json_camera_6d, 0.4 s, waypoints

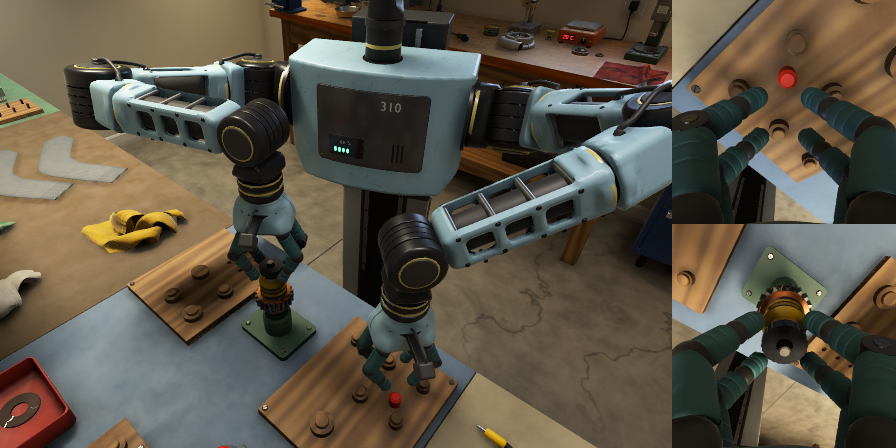R -100 63 657, 0 79 62, -100 -6 8, 28, tips 18 -22 131, 19 22 131, -19 21 131, -19 -22 131. L 85 206 611, 1 79 61, -98 11 -14, 23, tips 19 20 131, 19 -20 131, -19 -20 131, -19 20 131. Base. Camera 1467, 0 -79 -61
{"right": {"position": [-0.100, 0.063, 0.657], "rotation": [-0.096, 0.614, -0.784, -0.995, -0.060, 0.076], "gripper": 0.028, "thumb": [0.018, -0.022, 0.131], "index": [0.019, 0.022, 0.131], "middle": [-0.019, 0.021, 0.131], "ring": [-0.019, -0.022, 0.131]}, "left": {"position": [0.085, 0.206, 0.611], "rotation": [0.177, 0.603, -0.778, -0.984, 0.113, -0.136], "gripper": 0.023, "thumb": [0.019, 0.020, 0.131], "index": [0.019, -0.020, 0.131], "middle": [-0.019, -0.020, 0.131], "ring": [-0.019, 0.020, 0.131]}, "base": [0.000, 0.000, 0.000]}

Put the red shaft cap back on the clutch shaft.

{"right": {"position": [-0.100, 0.063, 0.658], "rotation": [0.836, 0.339, -0.431, -0.548, 0.514, -0.660], "gripper": 0.028, "thumb": [0.018, -0.022, 0.131], "index": [0.019, 0.022, 0.131], "middle": [-0.019, 0.021, 0.131], "ring": [-0.019, -0.023, 0.131]}, "left": {"position": [0.085, 0.206, 0.611], "rotation": [0.177, 0.603, -0.778, -0.984, 0.113, -0.136], "gripper": 0.024, "thumb": [0.019, 0.019, 0.131], "index": [0.019, -0.020, 0.131], "middle": [-0.019, -0.020, 0.131], "ring": [-0.019, 0.020, 0.131]}, "base": [0.000, 0.000, 0.000]}
